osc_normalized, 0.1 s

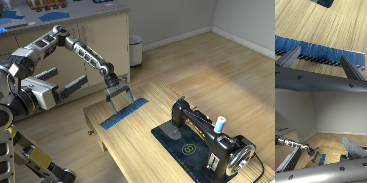R 360 70 1195, 33 94 -7, 94 -32 12, 110. L 421 394 796, 48 -31 -82, -55 -84 0, 106. Camera 660 -368 1537, -17 76 -63, 98 21 0

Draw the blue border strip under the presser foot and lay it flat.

[0.000, 0.000, 0.000, 0.000, 0.000, 0.000, -1.00, 0.002, 0.000, -0.026, 0.000, 0.000, 0.000, -0.93]
